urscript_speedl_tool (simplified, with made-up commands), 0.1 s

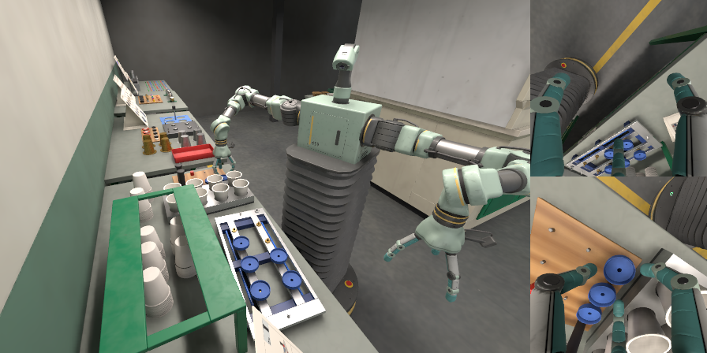R -215 628 1170, 0 100 0, 46 0 -89, 70, tips 0 -43 147, 37 22 147, -38 22 146. L 410 488 420, 0 100 0, 18 0 -98, 142, tips 0 82 147, 71 -41 147, -71 -41 147. Base. Camera 708, 1 49 87, 100 -2 0

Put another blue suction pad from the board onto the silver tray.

right: speedl(in_tool([-0.012, 0.013, 0.003, 0.00, 0.00, 0.00]), a=5)
right: rq_move(128)
right: set_thumb([0.000, 0.000, 0.000])
right: set_index([0.000, 0.000, 0.000])
right: set_middle([0.000, 0.000, 0.000])
left: speedl(in_tool([0.000, 0.000, 0.000, 0.00, 0.00, 0.00]), a=5)
left: rq_move(0)
left: set_thumb([0.000, 0.000, 0.000])
left: set_index([0.000, 0.000, 0.000])
left: set_middle([0.000, 0.000, 0.000])
set_base([0.000, 0.000, 0.00])
